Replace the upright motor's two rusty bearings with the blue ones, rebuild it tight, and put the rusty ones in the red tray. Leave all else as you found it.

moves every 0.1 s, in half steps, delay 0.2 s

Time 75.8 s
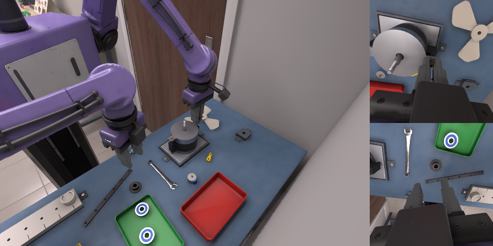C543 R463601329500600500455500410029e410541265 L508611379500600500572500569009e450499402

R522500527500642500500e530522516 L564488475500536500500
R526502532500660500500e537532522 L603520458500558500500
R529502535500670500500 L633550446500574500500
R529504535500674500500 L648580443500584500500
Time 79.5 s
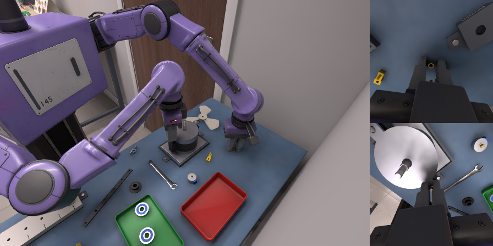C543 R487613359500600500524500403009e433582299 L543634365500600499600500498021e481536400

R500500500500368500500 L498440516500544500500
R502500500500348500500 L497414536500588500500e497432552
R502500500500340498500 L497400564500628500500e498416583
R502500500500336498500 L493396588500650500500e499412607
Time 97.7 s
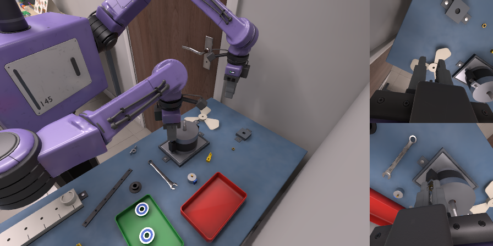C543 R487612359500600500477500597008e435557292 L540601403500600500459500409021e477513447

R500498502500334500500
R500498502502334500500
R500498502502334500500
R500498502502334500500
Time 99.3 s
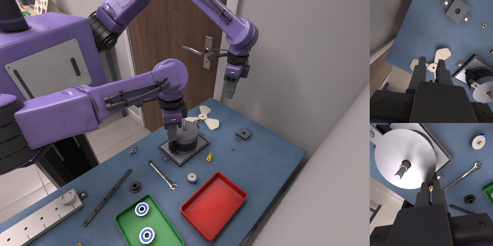C543 R487612358500600499521500402008e435542295 L541601403500600500459500409021e477513447

hold
R500500500502500500511
hold
R500500500502506500500
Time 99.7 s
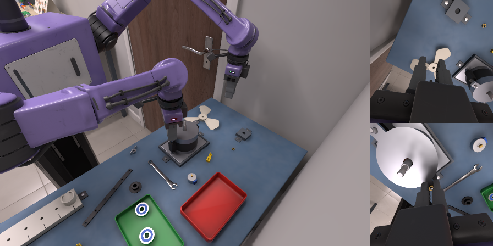C543 R487612359500600499524499403014e435542295 L540601403500600500459500409021e477513447

R498494498500536500500
R498490500500572500500
R498490500500604500500e501510496
R500494500500620500500e501516494
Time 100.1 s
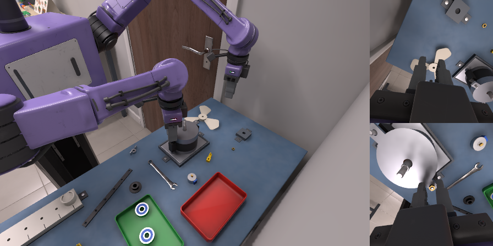C543 R487611359500600500517500401019e435542295 L540601403500600500459500409021e477513447

R500498500500626500500
R500500498500622500500
R500504498500600500500
R500508500500570500500
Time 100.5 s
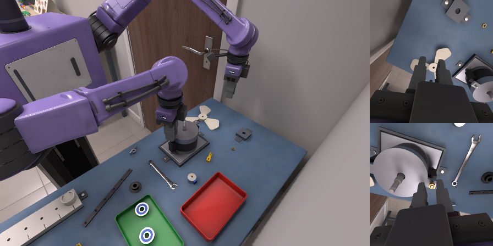C543 R487610359500600500460500408019e435544294 L540601403500600500459500409021e477513447

R500510500500540500500
hold
hold
hold
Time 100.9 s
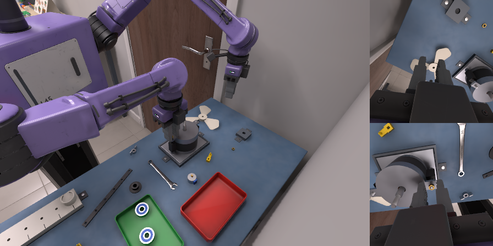C543 R487611359500600500429500429019e435546293 L540601403500600500459500409021e477513447

hold
hold
R500500500500500500480
hold
hold
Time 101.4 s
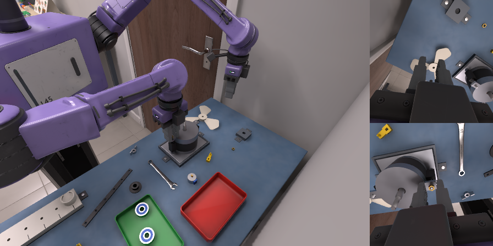C543 R487612359500600500428500431019e435546293 L540601403500600500459500409021e477513447

hold
R500498500500480500500
R498498500500442500500
R498498500500406500500
R498496500500380500500
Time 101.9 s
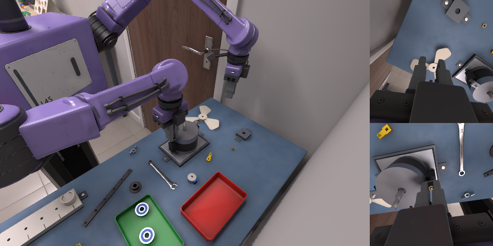C543 R487612359500600500428500430008e435546293 L540601403500600500459500409021e477513447

R500494500500368500500
R500492500500364500500
R500494500500384500500
R500494500500420500500
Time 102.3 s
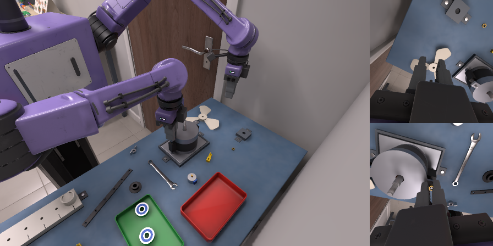C543 R487611359500600500472500404008e435544294 L540601403500600500459500409021e477513447

hold
hold
hold
hold
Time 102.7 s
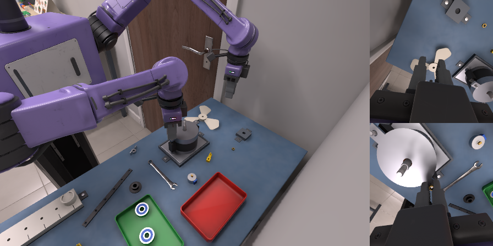C543 R487611359500600500521500402008e435542295 L540601403500600500459500409021e477513447

hold
R500484500 L479478481500528500511
R496468499 L453460461500556500500
R475454494 L416450427498590500500
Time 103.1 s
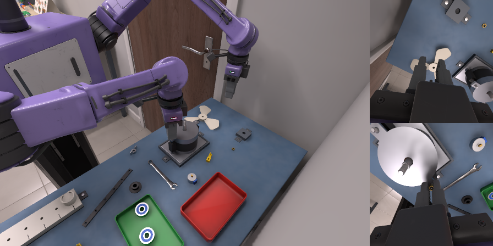C543 R487611359500600500524500403008e435542295 L540601403500600500459500409021e477513447

R445456488 L384456405500612500500e478478515
R402478478e461486434 L363470387500628500500e485486506
R367508469e451500416 L354484378500636500500e495494495
R346540464e447516407 L352500376500638500500e505500480
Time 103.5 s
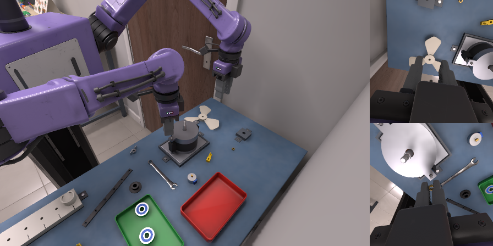C543 R483605358500600500524500403008e433539293 L529595394500600499425500434032e474509449

R338566462e446528411 L351512373500638500500e513506464
R339588465 L352528376500638500500e524514447
R351604466 L356546380500638500500e530524434
R376616474 L373572397500634502500e539540429
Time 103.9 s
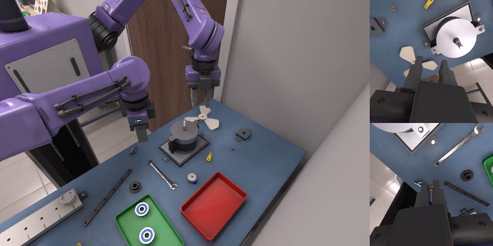C543 R462610353500600500524500403008e426539280 L508594375501600500400501497032e473509447

R410616481 L397594414500622502500e545554428
R445600490500500500500 L431606444500590502500e543558440
R472576496 L462602468e537554455
R488546500 L482576487e524538473
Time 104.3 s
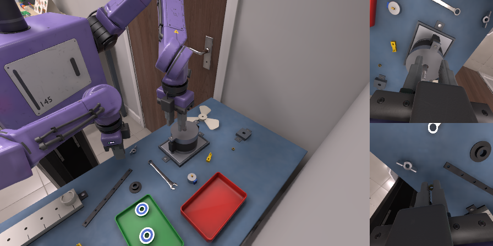C543 R444626349500600500524500403008e421547272 L489604360501600501420500560032e478513437

R496524501 L492546497e512522486
L496520499498502500500
hold
hold
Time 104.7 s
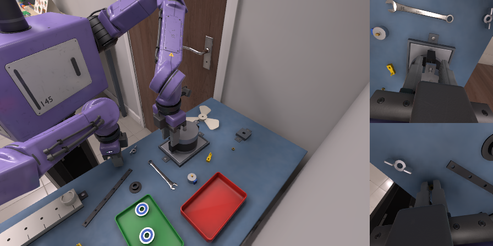C543 R442634348500600500524500403008e421551272 L486615358500600500431500572032e482519431

hold
R500500500500500500537 L502500500500500500468
hold
L500500500
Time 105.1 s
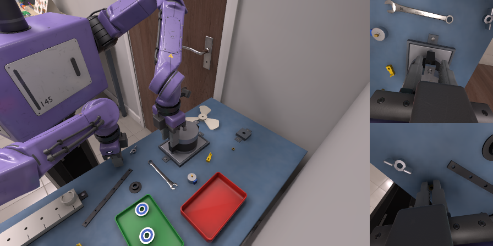C543 R442634348500600500524500403008e421552272 L486616358500600500431500572026e483520431

hold
L500496500
L500470500
R500496500 L500438500
R500476500 L500408500
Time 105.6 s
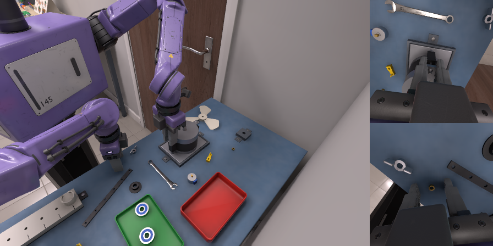C543 R442634348500600500524500403045e421552272 L486616358500600500431500572017e483520431

R498450500 L500392500
R498418500 L498386500e474462529
R504392501500502500500 L504388503500498500500
R523370507500510500500 L526410518500488500500
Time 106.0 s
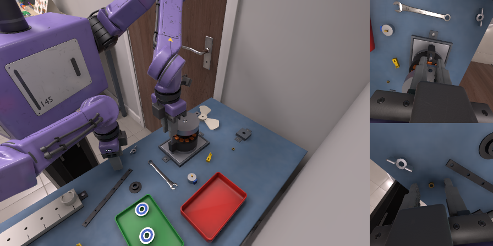C543 R442631348500600500524500403045e421550272 L486604358500600499431500572017e480515434

R548358517500518500500 L556440534500476500500
R582362532500526502500 L593480558502460500500
R613372545500532502500 L624514577502450500500
R638392554500534502500 L643542589502442500500e518532545
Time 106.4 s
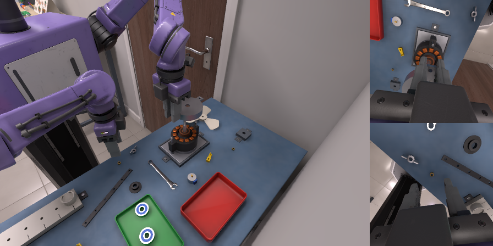C543 R446612349501600500519500402045e418541271 L490591360500600499426501568017e477511439

R655410559500536500500 L652558595500438500500e525542540
R665436562500536500500 L652570595500436500500e528548532
R669464563500536498500 L650578594500434498500e529550520
R665508562500534498500 L646586592502434498500e531554509
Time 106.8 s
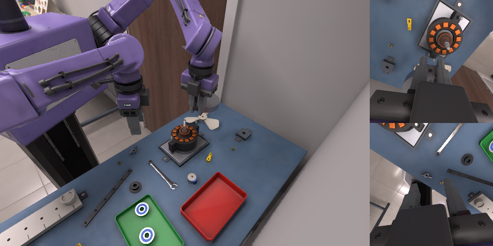C543 R465596357499600499502499400045e424534281 L510596372499600499410500544017e478515445

R655550557500534498500 L644592592502434498500e535560499
R623598544500534498500 L639602589502436498500
R587626529500532498500 L634610582502436498500
R548624515500524498500 L611614571502440498500
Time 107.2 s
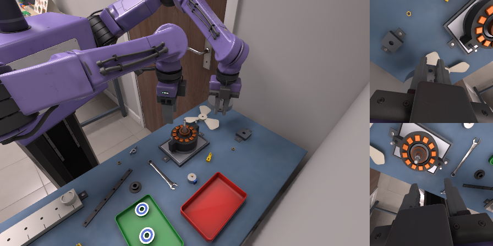C543 R489596366499600499484499401045e434534300 L532608385499600499401499512017e483522448

R523598505 L585612553503448496500
R508562501 L552596532503464496500
L528574516
R498514500 L511546506500490498500
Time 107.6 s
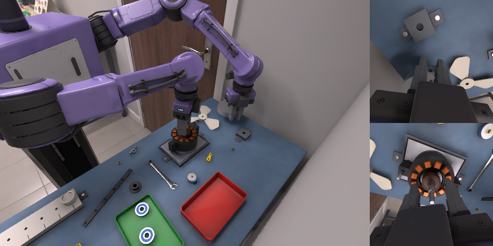C543 R498613369499600500472499404045e440545309 L548625396499600500402499482017e488533444

R498506500500500498500 L502524500
hold
hold
hold
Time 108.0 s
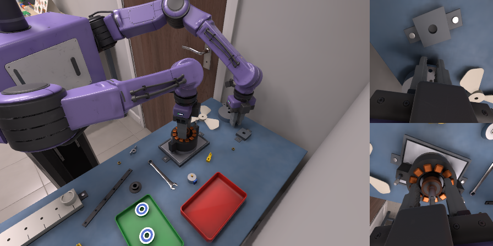C543 R498616369500600500472500404045e440547309 L551632397500600500403500476017e490539441

hold
R500500500500500500460 L498502500500500500514
R500500500500500500460
R500500500500500500463
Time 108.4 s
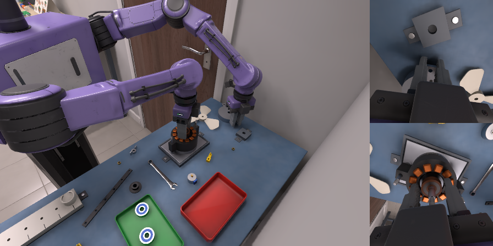C543 R497616369500600500472500404045e440547309 L551632397500600500403500476020e490539441

L500500500
R500494500
R500466500
R500434500 L500494500
R500402500 L500472500
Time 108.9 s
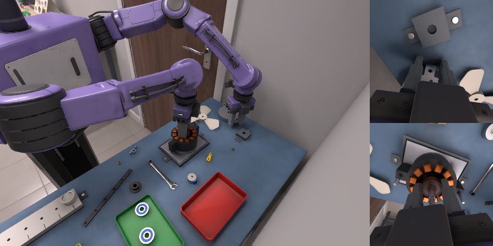C543 R498616369500600500472500404035e440547309 L550632397500600500403500476031e490539441

R500386500 L496442499500506500500e491476517
R500378502 L483398491500542500500e483458532
R501384496 L466362481500584500500
R505416468500508500500 L442342467500620500500
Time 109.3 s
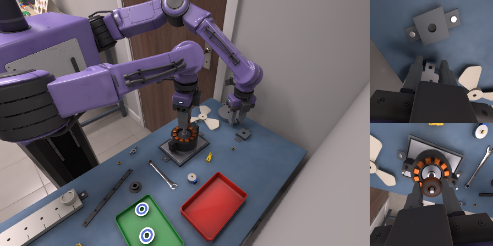C543 R498603368500600500472500404035e439541309 L550628397500600500403500477031e490537442

R510458433500516500500 L419336456500640500500
R518506391500526500500 L399344445500648500500e465446547
R524540360500532500500 L384354435500650500500e468454540
R528564344500536500500 L371370429502652500500e471462530
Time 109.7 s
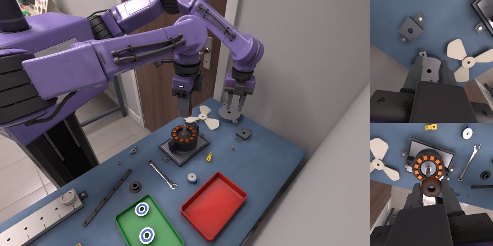C543 R498591364500600500468500405035e437534308 L542606393500600499405501532031e486529448

R529576339500538500500 L361386425502652500500e477468517
R527586338500540500500 L350416420502652500500e485478504
R527590342500540500500 L344452417502650500500e497490492
R526598346498540500500 L356514423502650500500e514516484
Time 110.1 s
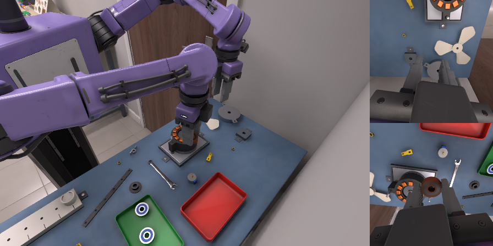C543 R503599342500600500452500412035e434538296 L524587382500600500453501589031e481522454

R525600354498538500500 L374572433500648502500e529544478
R521598380498534500500 L410624453500644502500e541574480
R517588410500528500500 L440650469500636502500e545592482
R510564445 L466650483500600502500
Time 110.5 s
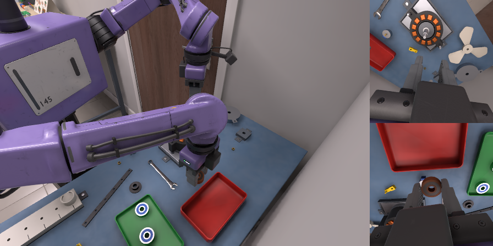C543 R507613320500600500435500424035e431545286 L504588371501600500527499596031e482522452

L483632491498562502500
R501514490498504500500 L490592497
R498504498
hold
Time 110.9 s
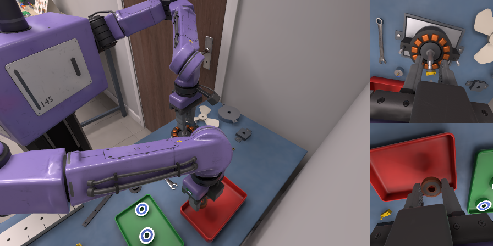C543 R508623311500600500428500430035e430552283 L498609368500600500570500571031e488535449

hold
hold
hold
L500500500500500500468
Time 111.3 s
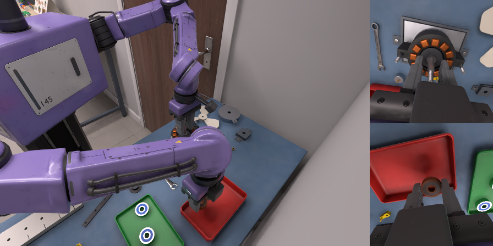C543 R508623310500600499428500431035e430552283 L498614368500600500572500569031e489538449

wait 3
L500496500
R500506500 L500470500
R500514500 L500440500
R500528500 L500408500
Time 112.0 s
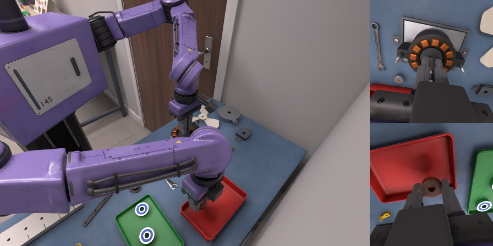C543 R508623310500600499428500431035e430552283 L498614368500600500572500569011e489538449

R498540500 L498388500e482456510
R498546500 L498382500
R498546500 L502382500
R498534500 L521394505
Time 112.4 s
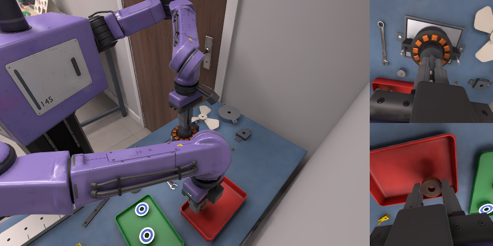C543 R508626310500600499428499431035e431554284 L498604368500600500572500569011e487533450

L545408511
L586436520
R500502500 L623466530
L650498538e518532490
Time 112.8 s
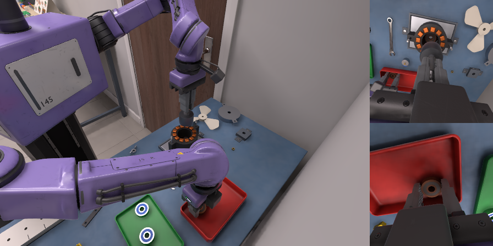C543 R508632310500600500428500431035e431557284 L500589369499600500572501569011e485527451

L664524540
L666542542
L664556542
L660566541
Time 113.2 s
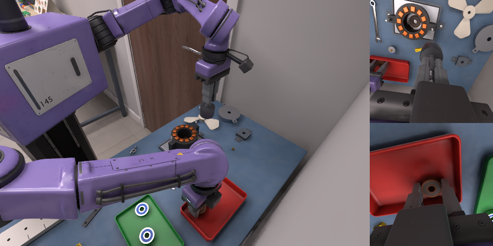C543 R508632310500600500428500431035e431557284 L519586373499600499572501569011e486530450

L654576538
L634584536
L609590528
L570580520
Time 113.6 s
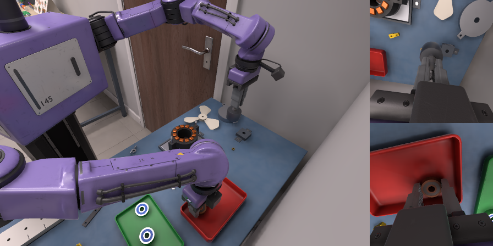C543 R508632310500600500428500431035e431557284 L543595379499600499572501569011e490538444

L539566510e508548473
L516540504e506532489
L504520501e503518496
hold
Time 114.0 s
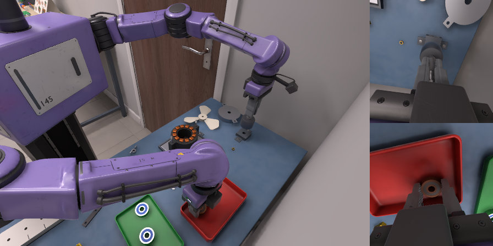C543 R509632310500600500428500431035e431557284 L557608382499600500572501569011e492546436

hold
hold
hold
hold
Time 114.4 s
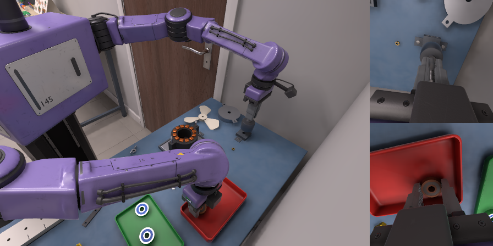C543 R509632310500600500428500431035e431557284 L558611383500600500572500569011e492549435

hold
hold
L496494499
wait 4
L498498500
L496502499
L496508499
L494510499502500498500
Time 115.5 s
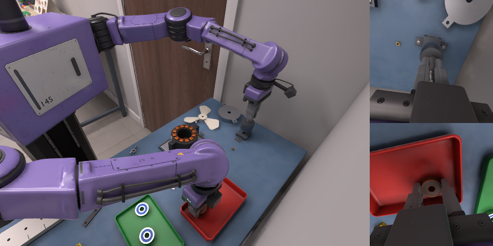C543 R509632310500600500428500431035e431557284 L557611383500600500572500569011e492548436

L496512499
L496512501
L498512502500500500500
L498512500
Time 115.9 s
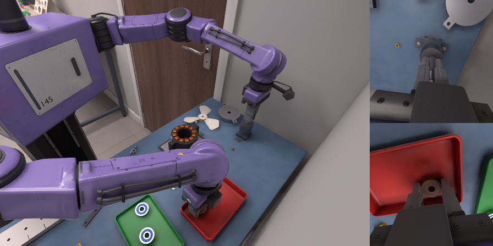C543 R509632310500600500428500431035e431557284 L557613382500600500572500569011e492549436

L500512500
L500512500
hold
L498504500
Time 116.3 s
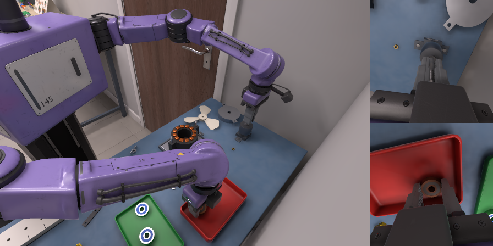C543 R509632310500600500428500431035e431557284 L557615383500600500572500569011e493550436

hold
hold
R498502500500500500510 L498500500500500500531
R498502500500500500508
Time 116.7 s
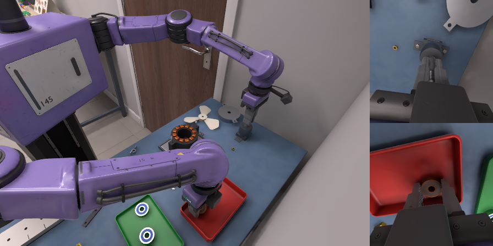C543 R509632310500600500428500431035e431557284 L557616383500600500572500569011e493550436

hold
hold
R500496500 L500498500
R500472500 L500476500
R500438498 L498446500500496500500
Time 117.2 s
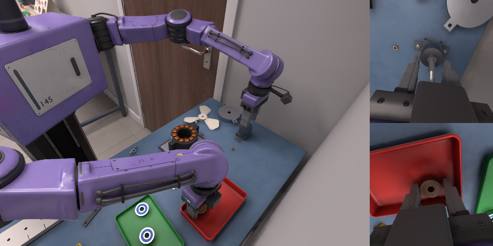C543 R508633310500600500428500431043e431557284 L557616383500600500572500569042e493550436

R501392492 L489404494500472500500
R502354484e487432490 L473374490500442500500
R503342476 L441370477500416500500
R504350470502500500500 L408388465500402500500e477416535
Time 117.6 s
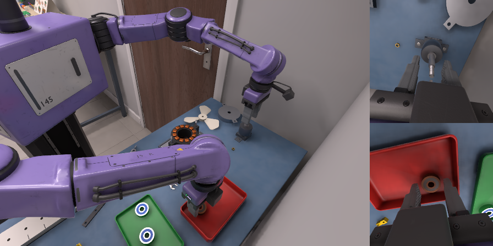C543 R509626310500600500428500431043e431554284 L557611382500600500571500571042e492548436

R504392474 L376430452500396500500e476424539
R502436484 L354472447500394502500e474434537
L343512441500392502500e476442525
R500490498 L341540441500390502500e478448509
